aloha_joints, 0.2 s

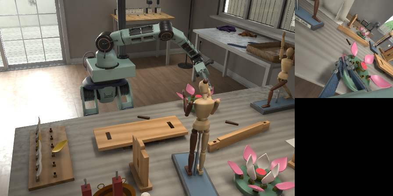R joints -65 74 34 69 83 -89 -96, 335 575 82, 87 -11 -47, 30 -65 70, 6. Torso joints 374. Base. Camera 1578 -352 790, -82 33 -46, 37 93 2
[-1.141, 1.290, 0.599, 1.210, 1.440, -1.560, -1.672, 0.04, 0.374, 0.000, 0.000, 0.000]

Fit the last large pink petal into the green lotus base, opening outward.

[-1.142, 1.292, 0.598, 1.209, 1.440, -1.559, -1.672, 0.22, 0.374, 0.000, 0.000, 0.000]
